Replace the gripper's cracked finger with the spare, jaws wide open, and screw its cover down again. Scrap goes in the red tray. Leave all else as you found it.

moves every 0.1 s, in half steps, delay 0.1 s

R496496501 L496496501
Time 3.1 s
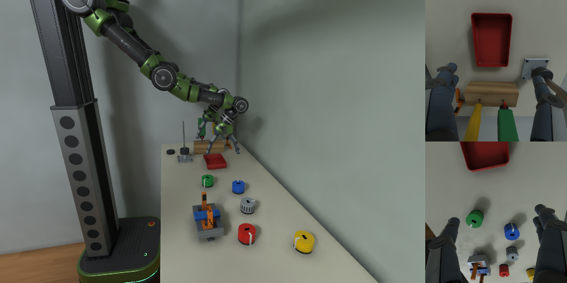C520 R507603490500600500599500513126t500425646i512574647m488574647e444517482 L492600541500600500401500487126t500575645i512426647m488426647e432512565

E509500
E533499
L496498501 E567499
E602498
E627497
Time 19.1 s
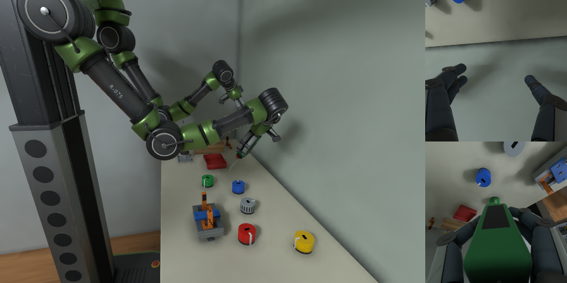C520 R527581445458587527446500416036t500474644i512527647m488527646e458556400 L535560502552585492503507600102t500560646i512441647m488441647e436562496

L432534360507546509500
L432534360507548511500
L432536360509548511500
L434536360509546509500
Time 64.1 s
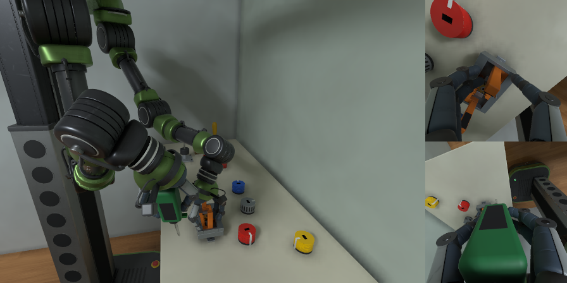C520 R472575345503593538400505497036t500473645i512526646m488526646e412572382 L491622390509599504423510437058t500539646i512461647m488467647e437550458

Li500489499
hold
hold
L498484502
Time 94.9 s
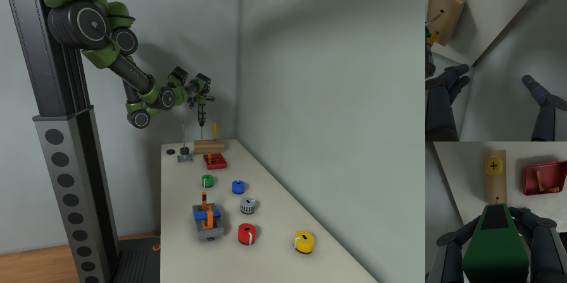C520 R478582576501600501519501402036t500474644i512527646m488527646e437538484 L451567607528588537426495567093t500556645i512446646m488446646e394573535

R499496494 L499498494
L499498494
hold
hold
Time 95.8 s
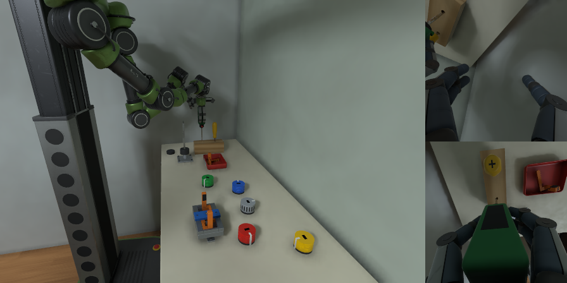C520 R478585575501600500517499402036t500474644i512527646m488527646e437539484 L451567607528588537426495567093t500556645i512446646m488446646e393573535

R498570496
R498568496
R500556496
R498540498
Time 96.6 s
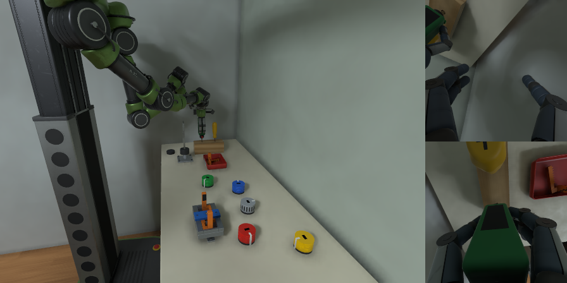C520 R478602575502600499516499401036t500474644i512527646m488527646e436539483 L451567607528588537426495567093t500556645i512446646m488446646e393573535

R498498496t500522491i500481494m500481494
Rt500508498i500493499m500493499
Rt500499500i500501500m500501500
Rt500498500i500502500m500502500
Rt500497500i500503500m500503500
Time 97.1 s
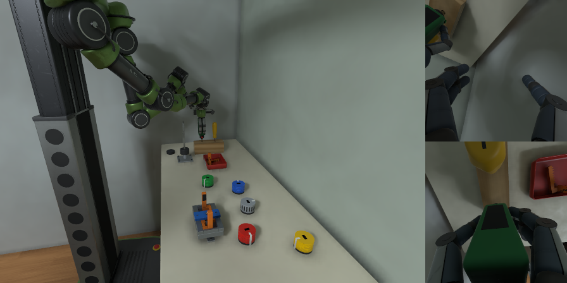C520 R478602575501600499516499401039t500472645i512528647m488529647e436539483 L451567607528588537426495567093t500556645i512446646m488446646e393573535

Rt500497500i500504500m500504500
Rt500491501i500508500m500508500
Ri500506500m500506500
hold
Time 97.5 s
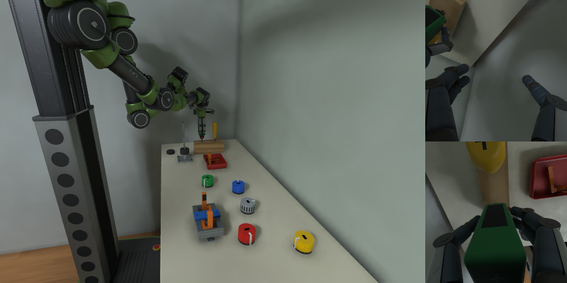C520 R478602575502600499516499401047t500468645i512533647m488533647e436539483 L451567607528588538426495567093t500556645i512446646m488446646e393573535

Ri500502500
R498494498
R496476498
R498450498
R498418498
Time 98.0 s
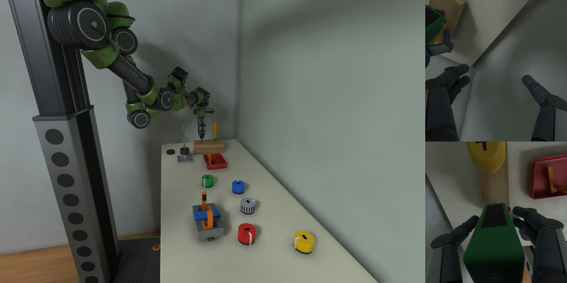C520 R478601575501600499516499401057t500463646i512537647m488536647e436539483 L451567607528588537426495567093t500556645i512446646m488446646e393573535

R498392498
R501376494
R505372486500500498500
R520374466502500496500
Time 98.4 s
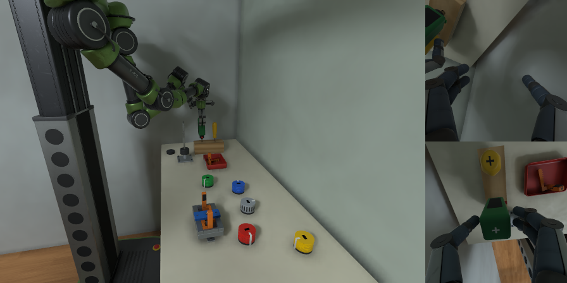C520 R478586575502600499517499401057t500462646i512537647m488536647e436539483 L451567607528588537426495567093t500556645i512446646m488446646e393573535

R534382445503500494500
R546392428503500492500
R548402423501502492500
R543420432
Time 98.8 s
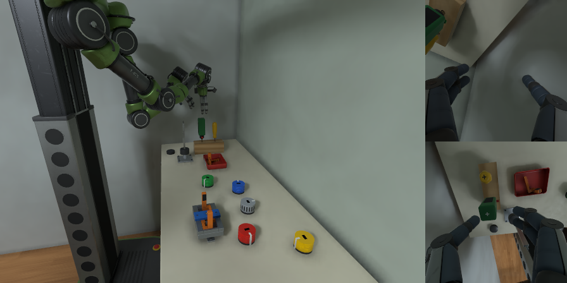C520 R482566569505600501516500401057t500462646i512537647m488537647e439539482 L451567607528588537426495567093t500556645i512446646m488446646e393573535

R534442447498502496500
R519466468
R508482485498500498500
R501492494
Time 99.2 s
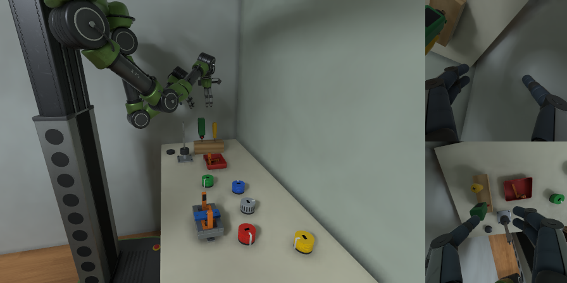C520 R489556559507600501515500401057t500462646i512537647m488537647e442540479 L451567607528588538426495567093t500556645i512446646m488446646e393573535

hold
hold
hold
hold
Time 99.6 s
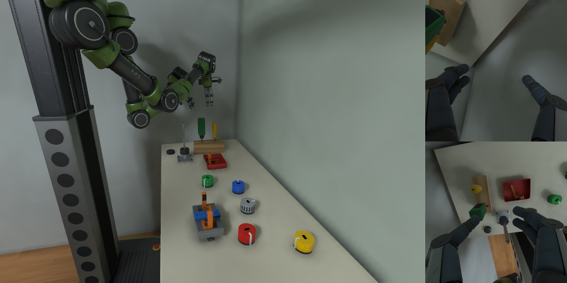C520 R489555559508600501516499401057t500462646i512537647m488537647e442539479 L451567607528588537426495567093t500556645i512446646m488446646e393573535

hold
hold
hold
hold
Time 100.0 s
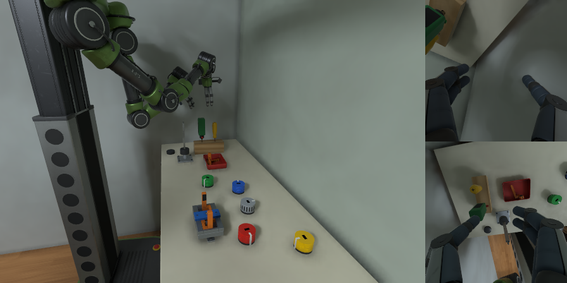C520 R489555559508600501516499401057t500462646i512537647m488537647e442539479 L451567607528588537426495567093t500556645i512446646m488446646e393573535

hold
hold
hold
hold
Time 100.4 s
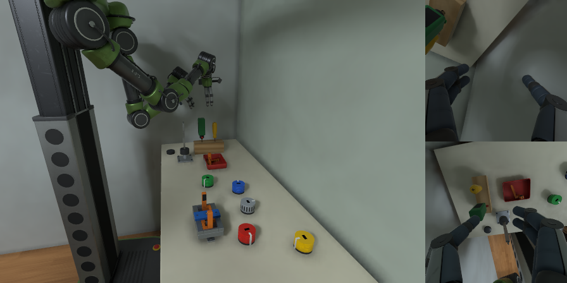C520 R489555559508600501516499401057t500462646i512537647m488537647e442539479 L451567607528588537426495567093t500556645i512446646m488446646e393573535

done
